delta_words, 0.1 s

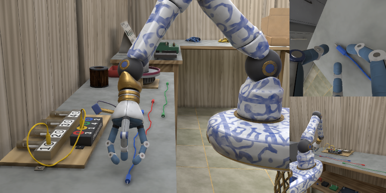R -48 385 836, -3 79 -61, 5 61 79, 40, tips 0 -28 147, 24 14 147, -24 14 147. Base. Camera 441, 0 26 97, 100 0 0

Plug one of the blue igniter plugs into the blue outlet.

R right 2 down 15 near 2 open 1t500501500i500500500m501500500 B500500500
